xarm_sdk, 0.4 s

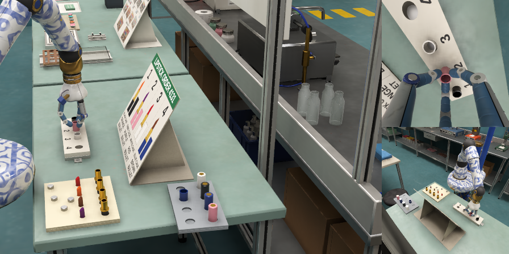R 366 351 55, -1 0 -100, -54 84 0, 18, tips 0 -17 146, 16 8 146, -15 9 146. Base. Camera 315 -1475 883, 22 88 -43, 97 -24 0
arm.set_servo_cartesian([366.0, 350.8, 55.0, 179.9, -0.4, -147.1])
arm.set_gripper_position(111)
arm.move_thumb(0.0, -16.7, 145.6)
arm.move_index(15.8, 8.3, 145.5)
arm.move_middle(-14.8, 8.8, 146.0)
base.move(0.0, 0.0, 0.0)

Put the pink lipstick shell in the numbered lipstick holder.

arm.set_servo_cartesian([365.4, 350.4, 48.1, 179.9, -0.4, -147.1])
arm.set_gripper_position(22)
arm.move_thumb(0.0, -8.8, 142.3)
arm.move_index(4.4, 2.3, 140.3)
arm.move_middle(-3.7, 2.9, 140.9)
